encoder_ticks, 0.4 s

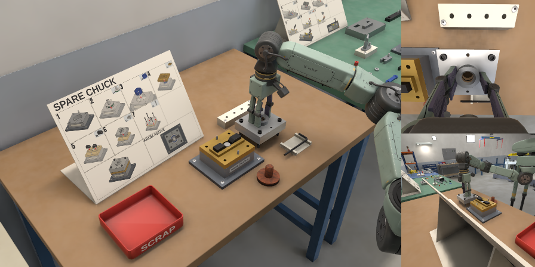R joints 55 105 -77 81 -76 105 -151, 769 -120 82, 0 0 -100, 1 -100 0, 48. Torso joints 565. Base. Camera 81 730 880, 59 -51 -63, -66 -75 -1
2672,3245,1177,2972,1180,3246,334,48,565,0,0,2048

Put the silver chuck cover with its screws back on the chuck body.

2632,3319,1216,2873,1217,3317,308,38,566,0,0,2048
